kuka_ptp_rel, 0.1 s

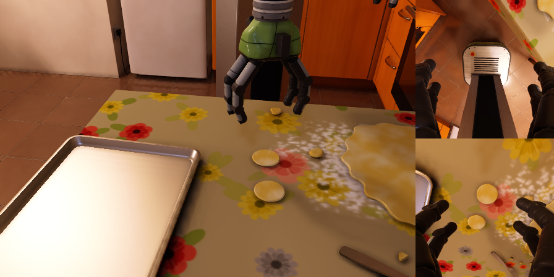R joints 38 -23 50 85 128 138 18, 365 -419 109, 7 -4 -100, 32 95 -2, 90, tips 18 -56 147, 18 51 147, -18 51 147, -18 -51 147. L joints -36 -52 95 76 106 164 -128, 318 23 221, 0 0 -100, 0 -100 0, 126, tips 18 74 147, 18 -74 147, -18 -74 147, -18 74 147. Torso joints 718. Camera 766 -817 428, -68 46 -57, 57 82 -1

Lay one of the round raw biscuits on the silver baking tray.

R: PTP_REL {A1 -0.28, A2 1.64, A3 -3.40, A4 0.13, A5 2.37, A6 -3.94, A7 5.57}
R: GRIP(73.6)
R: SET_thumb({thumb_x 0.0, thumb_y 2.7, thumb_z 0.0})
R: SET_index({index_x 0.0, index_y -3.4, index_z -5.0})
R: SET_middle({middle_x 0.0, middle_y -3.4, middle_z -5.0})
R: SET_ring({ring_x 0.0, ring_y 3.4, ring_z -5.0})
